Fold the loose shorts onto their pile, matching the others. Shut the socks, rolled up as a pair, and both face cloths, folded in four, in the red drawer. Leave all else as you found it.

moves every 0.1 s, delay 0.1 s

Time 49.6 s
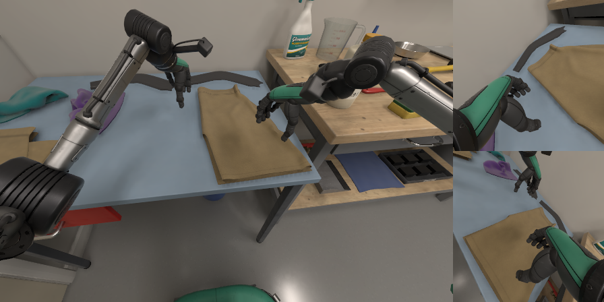C548 R526572337493600499435496576068t515505624i521588626m504589625r487589622l473590609e613550275 L461572370499600503501503400068t515495624i521412625m504412626r488411621l473410609e427562277 E489535

hold
hold
hold
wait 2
R504500513500502500500 L508500496500498500500
R507501527499505501500 L515501493500495500500
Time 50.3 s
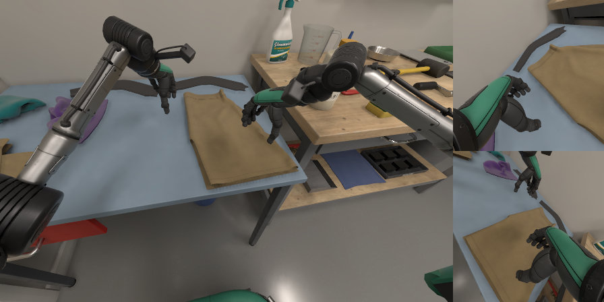C547 R523572337493600499433496574068t515505624i521588626m504589625r487589622l473590609e612550278 L458572369499600503504503400068t515495624i521412625m504412626r488411621l473410609e426562275 E488535

R509504534499506501500 L520503492500494500500
R509506533499506501500 L519505493500494500500e504501501
R508508530500506501500 L518508493500494500500e500499501
R507509528500506501500 L516508493500494500500e502500501
R506510526500506501500 L516510493500494499500e506503500
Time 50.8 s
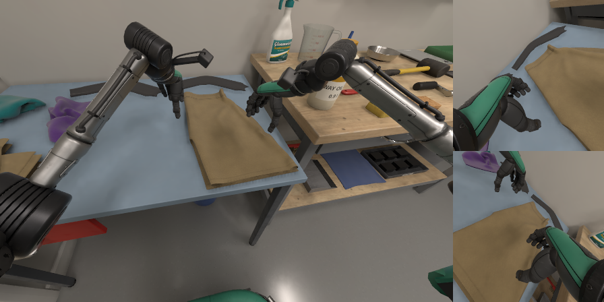C547 R527575353491600498441497581068t515505624i521588626m504589625r487589622l473590609e607553282 L467575366499600503514503401068t515495624i521412625m504412626r488411621l473410609e428563275 E488535

R505511525500506501500 L516511494500494499500
R505513523500506501500 L514513495500494500500
R504514521500506501500 L514514496500495500500
R504515519500506501500 L513514497500495500500
R502515518500506501500 L512514498500494500500
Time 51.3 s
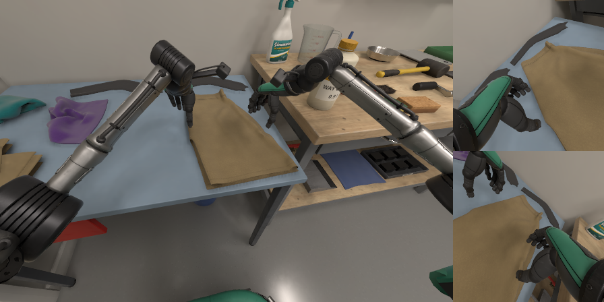C547 R529581365489599497450497586068t515505624i521588626m504589625r487589622l473590609e602556285 L474581363499600503524503403068t515495624i521412625m504412626r488411621l473410609e432566275 E488535

R502517516500505501500 L512517498500495500500
R501519514500503501500 L511520498
R500523512 L510523498500499500500
R499525510 L509524499
R500517506 L505517499
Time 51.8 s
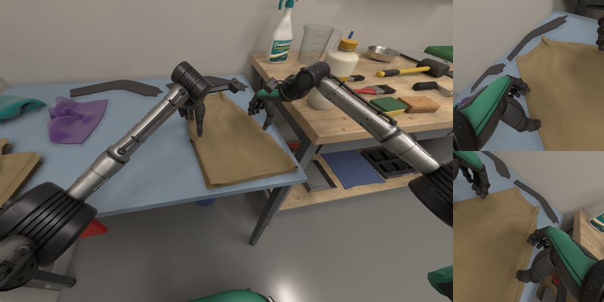C547 R530591373487599497455497589068t515505624i521588626m504589625r487589622l473590609e598560287 L480591362499600503529503404068t515495624i521412625m504412626r488411621l473411609e436570274 E488535

R501507502
hold
hold
L500500500
R499500500 L500501500
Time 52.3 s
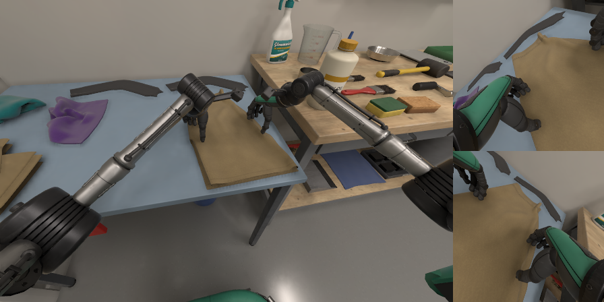C547 R530595374488599498455496589068t515505624i521588626m504589625r487589622l473590609e598561287 L481594363499600503529503404068t515495624i521412625m504412626r488411621l473410609e437570273 E488535

R499502500 L500502500
R499503499 L500503500
R500504499 L500504500
R500504500 L500504500
R500504500 L500504500
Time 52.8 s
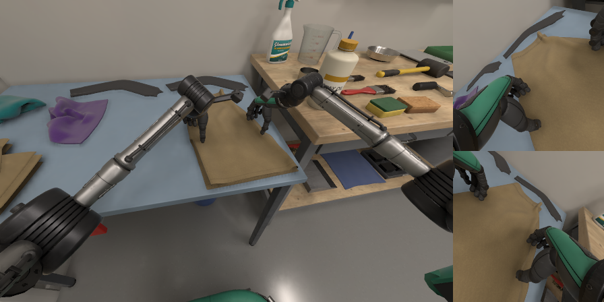C547 R530596374488599498455496589068t515505624i521588626m504589625r487589622l473590609e598561287 L481595363499600503529503404068t515495624i521412625m504412626r488411621l473411609e437571273 E488535

R499504500 L500504500
R499503499 L500504500
R499503499 L499503500m500499500
R499503499 L499504500r500500501
R499504500
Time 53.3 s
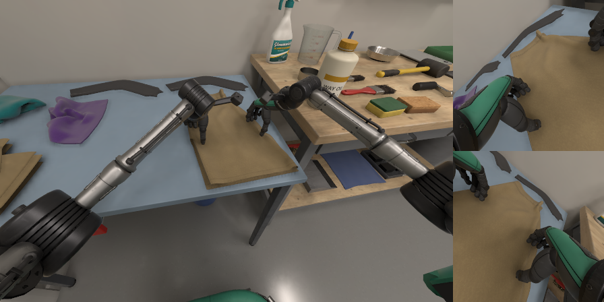C547 R529598374488599498455496589068t515505624i521588626m504589625r487589622l473590609e598562286 L481597363499600503529503404069t515495624i521412625m504412626r488411621l473410609e437572273 E488535

R499504500 L500503499
R500505500 Lr499501500
R500505500 L499503500
L499503500r499502500
Lm500500499
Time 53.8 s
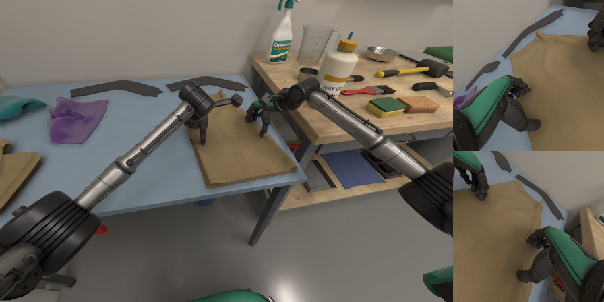C547 R529599374488599497455497589068t515505624i521588626m504589625r487589622l473590609e598562287 L481598363499600503529503404068t515495624i521412625m504411625r488410621l473410609e437572273 E488535

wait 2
Rt500506500i500497500m500495500r500496500l500496500 Lt500495500i500505500m500505500r500506500l500504500
Rl500496500 L499504501r500505500l500504500
Ri500496500m500495500 Li500505500r500505500l500503500
Rt500506500i500496500m500495500r500495500l499501499 Lt500495500i500505500m500505501r500505500l499499499
Rm500495500l499503498 Li500505500r500505500l499497498
